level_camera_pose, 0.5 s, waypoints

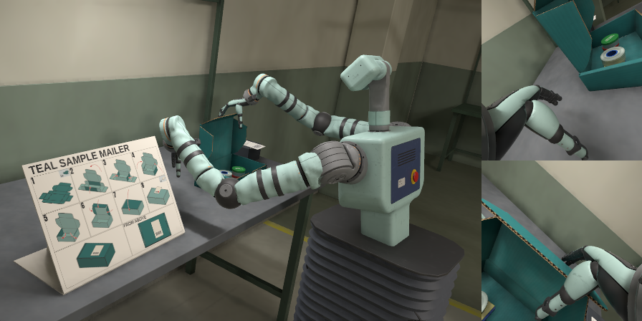R 16 433 1723, -13 99 -8, -86 -7 51, 81, tips 13 -11 103, 18 89 104, 3 89 106. L -146 568 1494, 14 99 3, 20 0 -98, 81, tips 13 11 103, 18 -89 104, 3 -90 106. Base. Camera 1441, 4 32 95, 99 -14 0
R504608681487599492414493551081t500500500i500500500m500500500 L464642623514599503520500402081t500500500i500500500m500500500 B500500500

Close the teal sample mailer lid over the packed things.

R509608678485599492414491551080t499500500i500499500 L463642623 B499499500
